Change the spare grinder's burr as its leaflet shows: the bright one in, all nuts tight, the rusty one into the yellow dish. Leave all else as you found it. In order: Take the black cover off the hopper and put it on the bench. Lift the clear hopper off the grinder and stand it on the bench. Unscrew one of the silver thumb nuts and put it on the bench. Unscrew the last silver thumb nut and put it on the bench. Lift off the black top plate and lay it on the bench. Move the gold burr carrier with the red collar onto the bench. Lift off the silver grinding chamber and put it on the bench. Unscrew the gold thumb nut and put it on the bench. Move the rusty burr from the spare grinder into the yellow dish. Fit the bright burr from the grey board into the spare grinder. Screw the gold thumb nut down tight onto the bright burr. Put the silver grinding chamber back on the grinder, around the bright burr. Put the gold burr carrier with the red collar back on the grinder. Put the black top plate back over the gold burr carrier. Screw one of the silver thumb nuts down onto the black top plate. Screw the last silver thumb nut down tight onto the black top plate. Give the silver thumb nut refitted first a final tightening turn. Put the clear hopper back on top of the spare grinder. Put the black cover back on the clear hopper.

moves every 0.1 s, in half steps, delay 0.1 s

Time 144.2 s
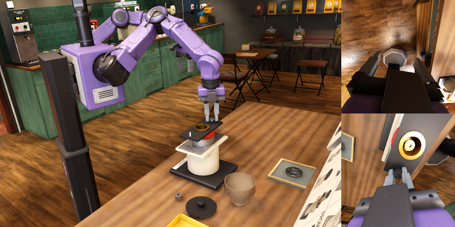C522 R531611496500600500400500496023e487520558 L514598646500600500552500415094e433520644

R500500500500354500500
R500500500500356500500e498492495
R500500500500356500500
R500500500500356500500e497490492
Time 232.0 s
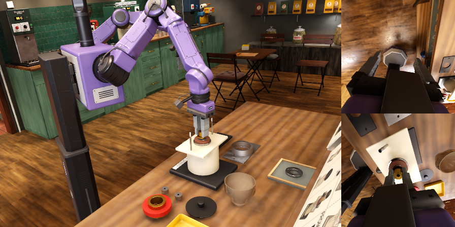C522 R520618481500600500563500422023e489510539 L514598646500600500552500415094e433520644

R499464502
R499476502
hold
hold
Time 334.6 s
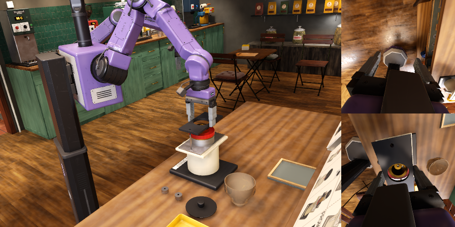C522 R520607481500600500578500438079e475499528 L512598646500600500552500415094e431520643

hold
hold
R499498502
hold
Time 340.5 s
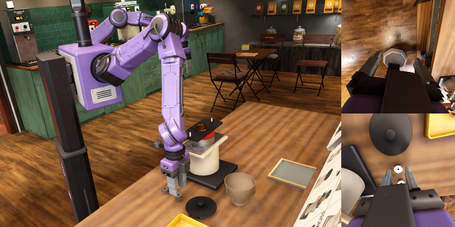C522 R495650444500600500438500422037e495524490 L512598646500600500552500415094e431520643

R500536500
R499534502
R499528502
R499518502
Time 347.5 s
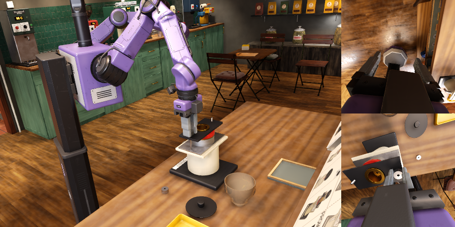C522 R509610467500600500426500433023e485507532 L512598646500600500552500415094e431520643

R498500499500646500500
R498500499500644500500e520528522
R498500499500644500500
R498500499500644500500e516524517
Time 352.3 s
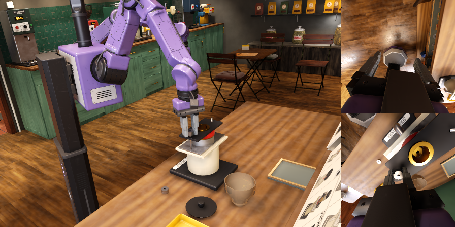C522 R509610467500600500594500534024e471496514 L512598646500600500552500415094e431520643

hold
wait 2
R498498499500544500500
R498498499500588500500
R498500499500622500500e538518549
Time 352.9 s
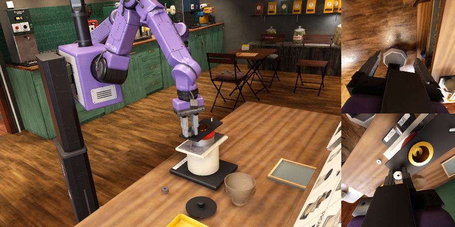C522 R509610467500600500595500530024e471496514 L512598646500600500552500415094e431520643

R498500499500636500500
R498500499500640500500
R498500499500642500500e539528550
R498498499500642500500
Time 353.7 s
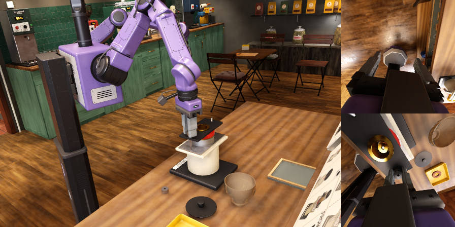C522 R509610467500600500539500408023e482503528 L512598646500600500552500415094e431520643

R498498499500642500500e526530532
R498498499500642500500
R498498499500644500500
R498498499502642501500e520528522
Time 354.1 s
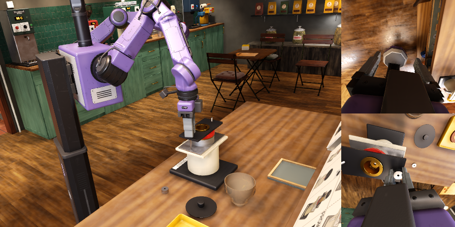C522 R509610467500600500462500407023e486508533 L512598646500600500552500415094e431520643

R498498499502642501500
R498498499500642500500
R498498499500644500500e516522517
R498498499500644500500
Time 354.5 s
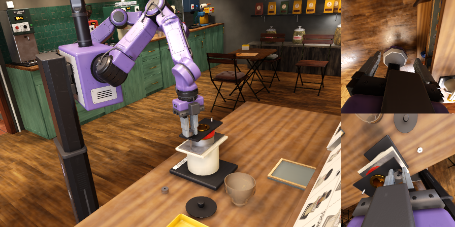C522 R509610467500600500408500461023e489512536 L512598646500600500552500415094e431520643

R498498499500642500500e515522515
R498498499500642500500
R498498499500642500500e511518510
R498498499500642500500
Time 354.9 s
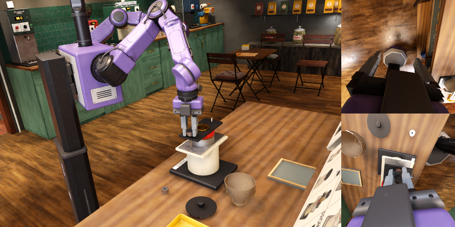C522 R509610467500600500407500537023e491515539 L512598646500600500552500415094e431520643

R498498499500642500500e509516509
R498498499500642500500
R498498499500642500500e509516509
R498498499500642500500
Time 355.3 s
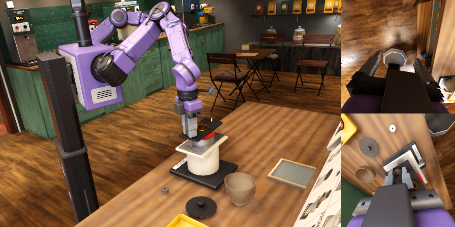C522 R509610467500600500461500592023e493517540 L512598646500600500552500415094e431520643

R498498499500636500500e507514508
R498498499500598500500
R498498499500548500514
R498498499500478500500
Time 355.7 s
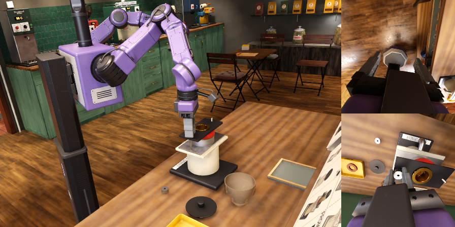C522 R509610467500600500532500595023e494519541 L512598646500600500552500415094e431520643

R498498499500418500500e497494496
R500500500500378500500
R500500500500360500500e496492495
R500500500500356500500
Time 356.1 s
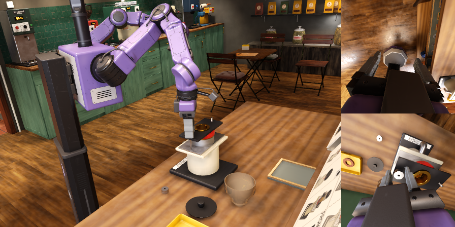C522 R509610467500600500506500600037e493518541 L512598646500600500552500415094e431520643

R499500502500354500500e495490493
R499500502500354500500
R499500502500352500500e493488492
R500500500500354500500
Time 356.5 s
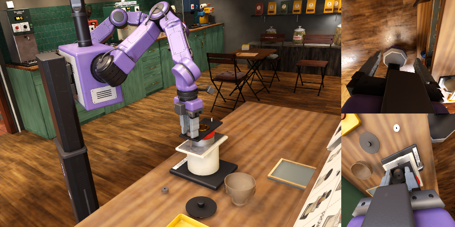C522 R509610467500600500432500573037e492516540 L512598646500600500552500415094e431520643

R500500500500354500500e490486488
R500500500500354500500
R498500499500354500500e490482485
R498500499500352500500
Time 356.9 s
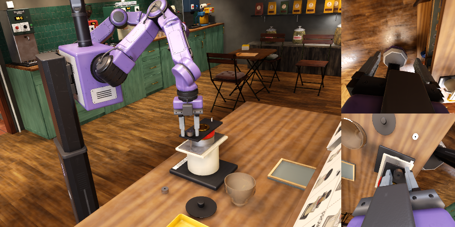C522 R509610467500600500400500501037e491513538 L512598646500600500552500415094e431520643

R498500499500352500500e488482485
R500500500500354500500
R500498500500354500500
R502498501500354500500e480476478
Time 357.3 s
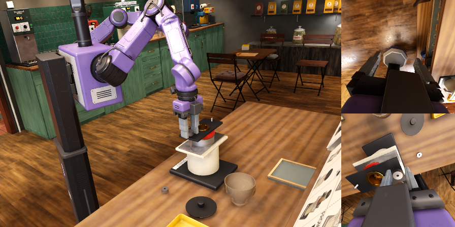C522 R509610467500600500431500428037e488510535 L512598646500600500552500415094e431520643

R500498500500354500500
R500500500500354500500e479476475
R499500502500354500500
R500500500500352500500e476474469
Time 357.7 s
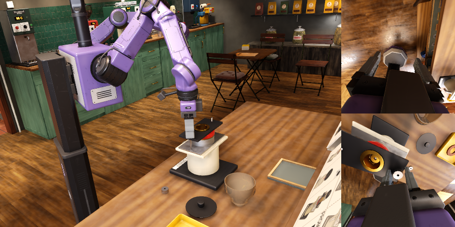C522 R509610467500600500505500400037e485506531 L512598646500600500552500415094e431520643

R500500500500352500500
R500500500500354500500
R500500500498354499500e465472459
R500498500499354497500
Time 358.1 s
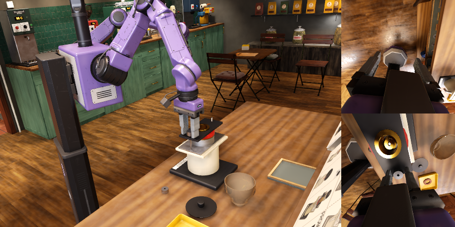C522 R509610467500600501576501435037e480502525 L512598646500600500552500415094e431520643

R499500502501354498500e462476455
R499500502500354500500
R500500500500362500500
R500500500500398500500
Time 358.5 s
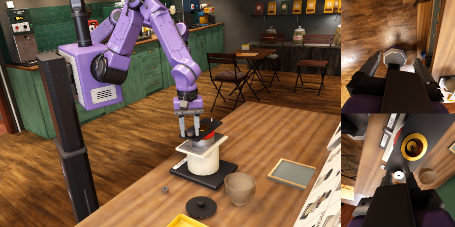C522 R509610467500600500599500511037e474497517 L512598646500600500552500415094e431520643

hold
hold
R500498500498494499463
hold
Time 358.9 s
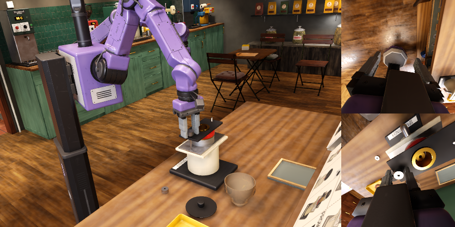C522 R509610467500600501585500553037e470496512 L512598646500600500552500415094e431520643

hold
hold
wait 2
R498500499500546500500e517506523
R498500499500590500500
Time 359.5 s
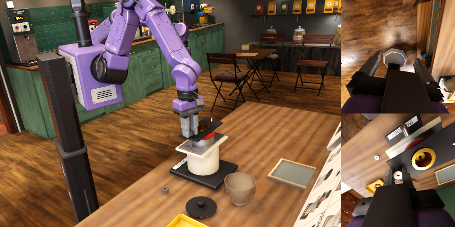C522 R509610467500600500585500553024e470496512 L512598646500600500552500415094e431520643

R498500499500626500500
R498500499500640500500e544524554
R498500499500644500500
R498500499500646500500
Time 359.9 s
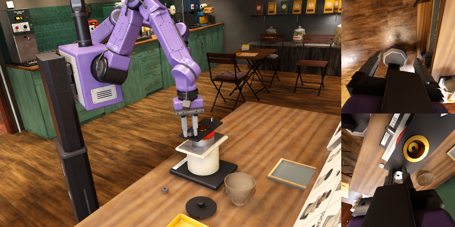C522 R509610467500600500600500500023e475498518 L512598646500600500552500415094e431520643

R498500499499646502500e540530548
R498500499501648503500
R498500499502648501500e536534544
R498500499502646501500
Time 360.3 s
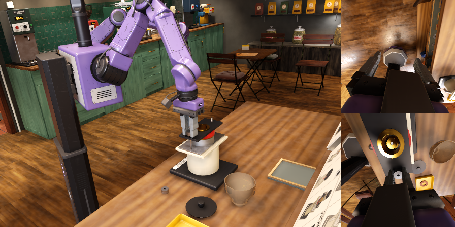C522 R509610467501600500569500427023e481502526 L512598646500600500552500415094e431520643

R498500499499646502500
R498500499501646503500e528530533
R498500499501646503500
R498500499502646501500
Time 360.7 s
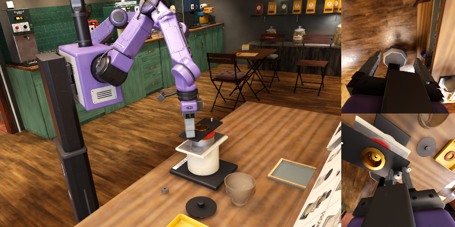C522 R509610467501600500495500400023e485507532 L512598646500600500552500415094e431520643

R498500499500646500500e522526523
R498500499500646500500
R498500499500646500500e518526521
R498500499502648501500
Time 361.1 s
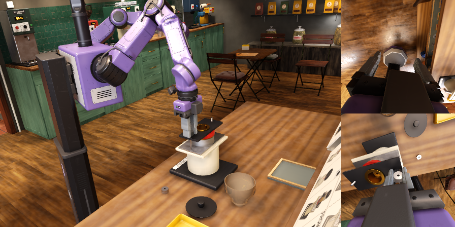C522 R509610467500600500424500435023e489511536 L512598646500600500552500415094e431520643

R498500499502648501500e514522516
R498500499500646500500
R498500499500646500500e513520514
R498500499500646500500
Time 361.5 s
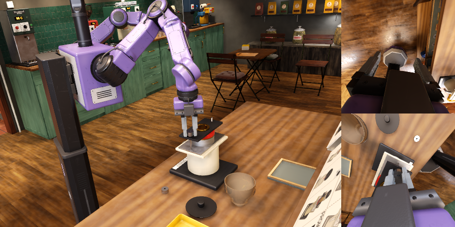C522 R509611467500600500401500511023e491514538 L512598646500600500552500415094e431520643

R498500499500646500500e511516510
R498500499500646500500
R498500499500646500500e509516509
R498500499500646500500
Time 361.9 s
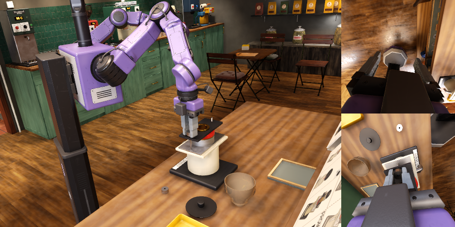C522 R509611467500600500439500579023e493517540 L512598646500600500552500415094e431520643

R498500499500646500500e507514508
R498500499500638500500
R498498499500600500500
R498498499500550500514e504506502
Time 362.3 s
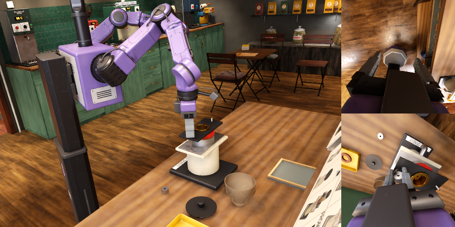C522 R509611467500600500515500599023e494519541 L512598646500600500552500415094e431520643

R498498499500478500500
R498500499500418500500e499498497
R500500500500378500500
R500500500500362500500e497492494
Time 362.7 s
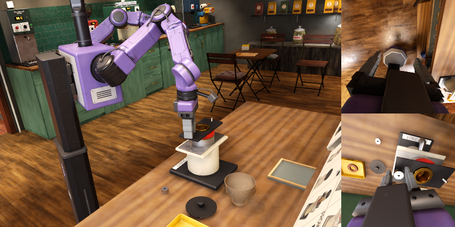C522 R509610467500600500520500598037e494519541 L512598646500600500552500415094e431520643

R500500500500356500500
R499500502500354500500e495490493
R499500502500354500500
R500500500500354500500e493488492
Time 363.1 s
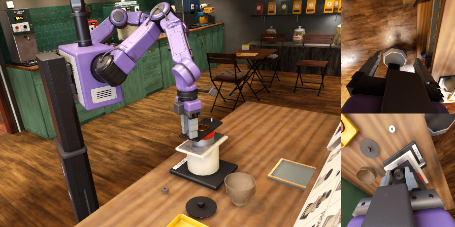C522 R509611467500600500446500584037e493517540 L512598646500600500552500415094e431520643

R500500500500352500500
R500500500500352500500e492486489
R500500500500354500500
R500500500500354500500e490484488
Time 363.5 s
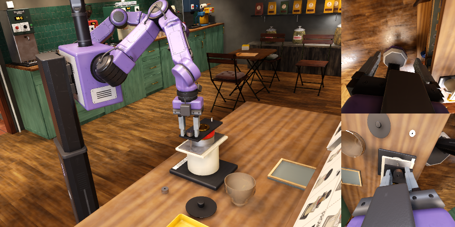C522 R509611467500600500402500518037e491514538 L512598646500600500552500415094e431520643

R500500500500354500500
R500498500500354500500e488482485
R499498502500352500500
R500498500500354500500e484480483
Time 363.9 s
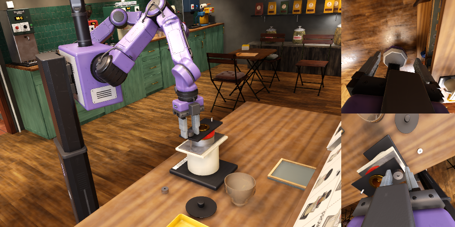C522 R509611467500600500419500441037e490511536 L512598646500600500552500415094e431520643

R497500501500354500500
R498500499500354500500e481478476
R500500500500352500500
R500500500500352500500e478474473
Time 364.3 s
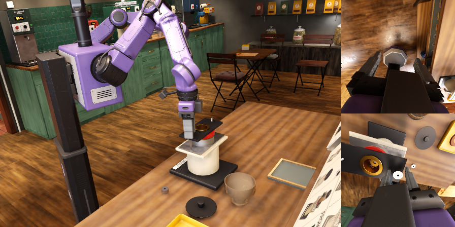C522 R509610467500600501488501401037e487508532 L512598646500600500552500415094e431520643

R500500500498354499500
R500500500498354499500
R500500500498354499500e469472464
R500500500500354500500
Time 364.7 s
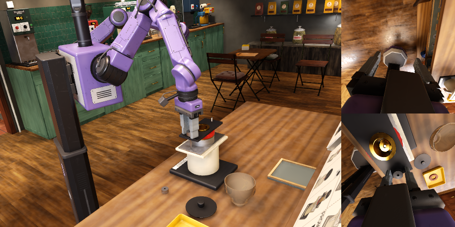C522 R509611467500600500564500423037e482503527 L512598646500600500552500415094e431520643

R500498500500354500500e467476460
R500498500500354500500
R500500500500354500500e461478455
R500500500500360500500
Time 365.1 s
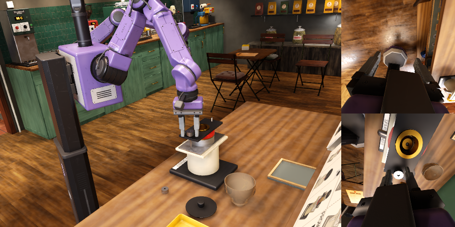C522 R509611467500600500600500494037e477499520 L512598646500600500552500415094e431520643

R499500502500398500500
hold
hold
R500500500500494500463
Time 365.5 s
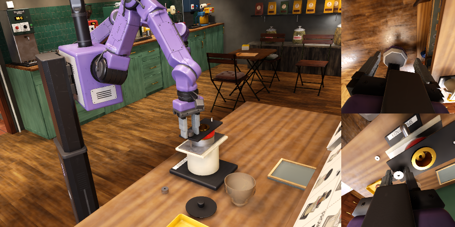C522 R509611467500600500585500553037e472496514 L512598646500600500552500415094e431520643

hold
hold
hold
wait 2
R498500499500546500500e516506522
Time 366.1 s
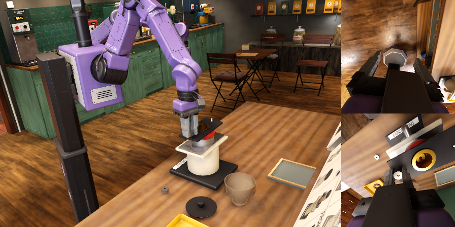C522 R509611467500600500583500556024e472496513 L512598646500600500552500415094e431520643

R498500499500592500500
R498500499500628500500e540520553
R498500499500642500500
R498500499500646500500
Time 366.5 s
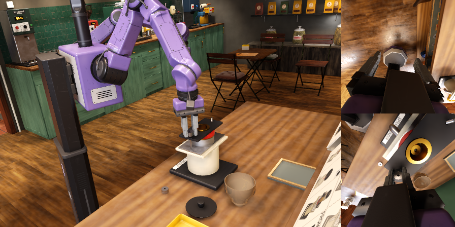C522 R509611467500600501599500512023e475498518 L512598646500600500552500415094e431520643

R498500499499648502500e541528551
R498500499499648502500
R498500499499648502500e537532546
R498500499499648502500
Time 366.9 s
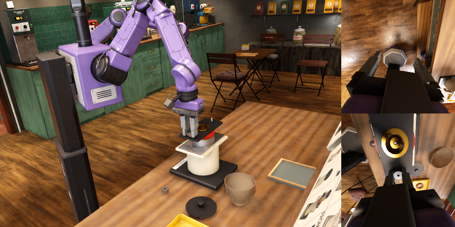C522 R509611467501600500577500436023e481502525 L512598646500600500552500415094e431520643

R498500499499648502500e531534539
R498500499499650502500
R498500499501650503500e528532533
R498500499502650501500
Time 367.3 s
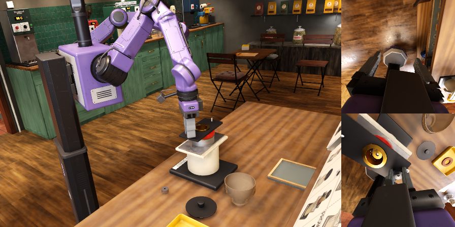C522 R509611467501600500506500400023e485506531 L512598646500600500552500415094e431520643

R498500499502648501500e523530525
R498500499502648501500
R498500499502648501500
R498500499502650501500e518522518
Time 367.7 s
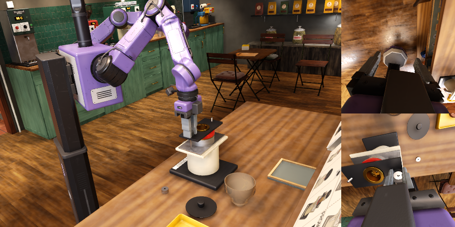C522 R509611467500600500431500427023e489511535 L512598646500600500552500415094e431520643

R498500499502648501500
R498500499500648500500e517522516
R498500499500648500500
R498500499500648500500e511518513
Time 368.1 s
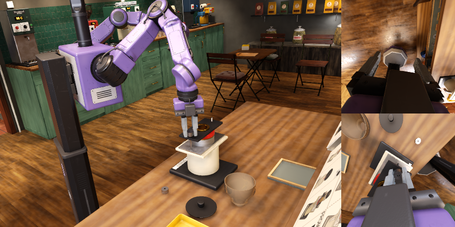C522 R509611467500600500400500501023e491514538 L512598646500600500552500415094e431520643

R498500499500648500500
R498500499500648500500e510518512
R498500499500648500500
R498500499500648500500e509516509
